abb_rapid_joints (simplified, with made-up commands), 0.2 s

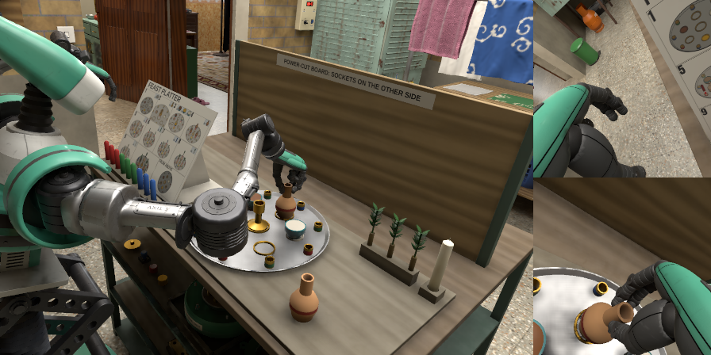R joints 107 58 -80 101 -119 80 -123, 636 -261 106, 2 -1 -100, 97 -23 3, 14, tips 15 33 124, 23 62 125, 4 62 125, -10 43 56, -22 42 51. L joints 91 113 -47 121 97 -78 23, 410 456 203, -1 0 -100, -98 -17 1, 67, tips 15 -6 125, 24 -88 126, 6 -88 125, -10 -40 66, -22 -39 60. Torso joints 155. Base. Camera -71 -927 620, 61 65 -45, 75 -66 7
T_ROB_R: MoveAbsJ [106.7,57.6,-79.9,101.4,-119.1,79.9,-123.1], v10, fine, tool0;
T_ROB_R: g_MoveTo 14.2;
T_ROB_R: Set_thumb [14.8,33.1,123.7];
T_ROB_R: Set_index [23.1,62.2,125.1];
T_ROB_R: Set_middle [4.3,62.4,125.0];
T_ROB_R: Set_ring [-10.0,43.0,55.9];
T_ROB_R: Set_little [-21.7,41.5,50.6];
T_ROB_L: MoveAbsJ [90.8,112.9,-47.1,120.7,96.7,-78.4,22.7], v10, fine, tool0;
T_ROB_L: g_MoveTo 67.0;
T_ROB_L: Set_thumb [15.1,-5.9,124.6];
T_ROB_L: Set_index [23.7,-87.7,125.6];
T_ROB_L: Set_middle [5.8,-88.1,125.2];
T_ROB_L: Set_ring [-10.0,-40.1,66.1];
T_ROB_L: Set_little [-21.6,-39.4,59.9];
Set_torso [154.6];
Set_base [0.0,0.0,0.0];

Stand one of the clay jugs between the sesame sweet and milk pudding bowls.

T_ROB_R: MoveAbsJ [106.4,57.5,-80.2,101.4,-119.6,79.7,-122.9], v20, fine, tool0;
T_ROB_R: g_MoveTo 0.9;
T_ROB_R: Set_thumb [15.3,37.1,122.3];
T_ROB_R: Set_index [22.6,60.2,124.1];
T_ROB_R: Set_middle [4.8,60.4,124.0];
T_ROB_R: Set_ring [-10.3,42.5,56.2];
T_ROB_R: Set_little [-21.3,41.5,50.5];
T_ROB_L: g_MoveTo 67.3;
T_ROB_L: Set_thumb [15.2,-6.4,124.5];
T_ROB_L: Set_index [23.3,-88.2,125.6];
T_ROB_L: Set_middle [5.9,-88.3,125.3];
T_ROB_L: Set_ring [-10.1,-39.5,66.1];
T_ROB_L: Set_little [-21.5,-39.4,60.0];
Set_base [-0.1,-0.1,0.0];
